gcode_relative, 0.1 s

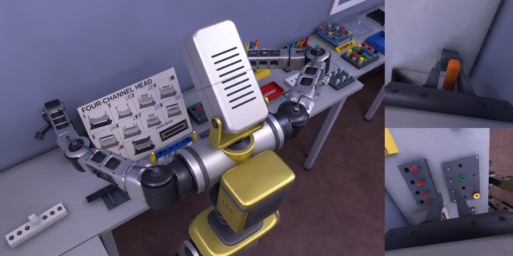R 407 -288 172, 0 0 -100, -100 -3 0, 27. L 592 353 80, 0 0 -100, 100 3 0, 32. Base. Camera -383 428 1216, 54 -37 -76, -53 -84 3

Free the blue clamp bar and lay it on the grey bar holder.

T2 G91 G1 X0.1 Y-0.2 Z13.7
